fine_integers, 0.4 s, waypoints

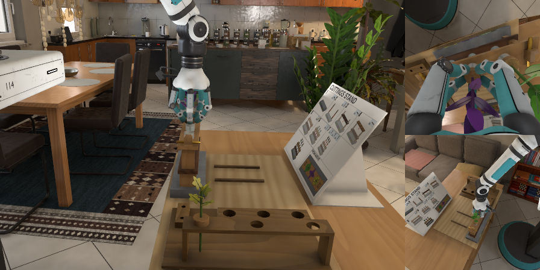R 485 303 196, -2 1 -100, 95 31 -1, 25, tips 0 -21 145, 20 -7 145, 12 16 145, -12 16 144, -19 -7 145. Base. Camera 527 -672 475, -1 95 -32, 100 1 2
48460,30296,19649,-18352,-25208,-16,2482,0,-2115,14451,2022,-680,14468,1212,1640,14454,-1156,1592,14446,-1894,-660,14461,0,0,0

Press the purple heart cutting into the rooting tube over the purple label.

48460,30296,19049,-18350,-25207,-8,2670,0,-2224,14460,2056,-696,14493,1232,1704,14525,-1254,1600,14450,-1964,-667,14535,7,-1,0
